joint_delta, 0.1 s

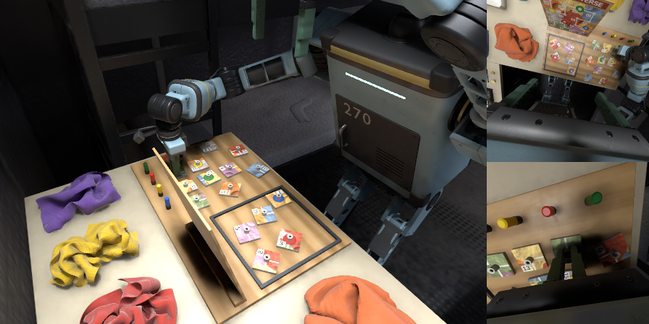R joints 77 42 -51 83 64 -100 32, 551 -330 34, 0 0 -100, -2 -100 0, 13. L joints 149 0 -82 58 121 -115 68, 432 -19 479, 0 0 -100, 0 -100 0, 110. Torso joints 455. Base. Camera 786 416 637, -43 -67 -61, -84 54 1

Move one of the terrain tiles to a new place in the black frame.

R505501503504503492502494 L500500500501500500500500 B500500500
